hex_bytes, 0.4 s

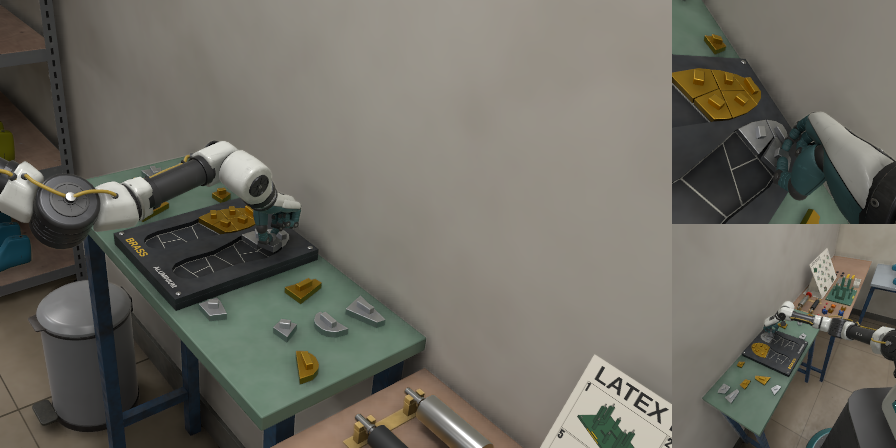R -76 782 1273, 6 100 1, 44 -4 90, 3, tips 17 32 107, 18 56 109, 7 45 63, -10 43 56, -22 42 51. Base. Camera 829, 3 50 86, 100 -7 0

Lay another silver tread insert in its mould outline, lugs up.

81F81C8487F97DF7F7FFF800800800800800800800800800800800800800800800800800800
